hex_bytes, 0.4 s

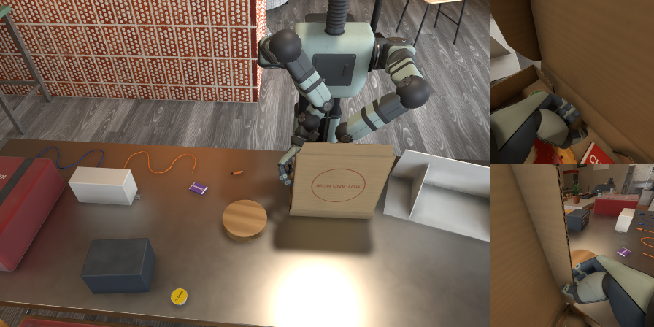R 122 857 765, 23 69 -69, -97 21 -11, 0, tips 14 35 104, 20 47 105, 5 48 105, -8 36 47. L 254 983 762, -67 64 -38, -74 -52 42, 20, tips 13 -23 104, 18 -56 105, 3 -56 105, -10 -56 102. Base. Camera 1016, -3 71 71, 100 4 0

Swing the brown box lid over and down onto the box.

7E780E81C800800800FEF8008008008008008008008008008008008008838877067DE7F9807BEF800800800800800800800800800800800800800800800
